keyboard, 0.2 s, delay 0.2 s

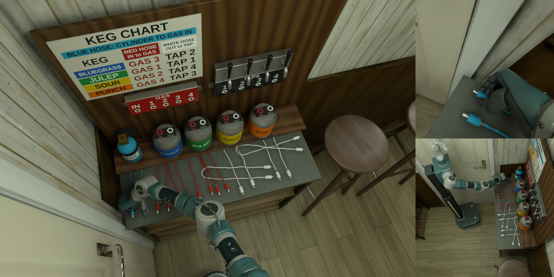R -337 1282 245, 1 99 -12, -98 -1 -20, 10, tips 15 35 124, 23 60 125, 6 60 124, -10 40 64, -21 39 57. Base. Camera 2057, 0 91 42, 100 0 0

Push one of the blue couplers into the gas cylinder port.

> r6 x10 ring 0 0 -1 little 0 1 -1
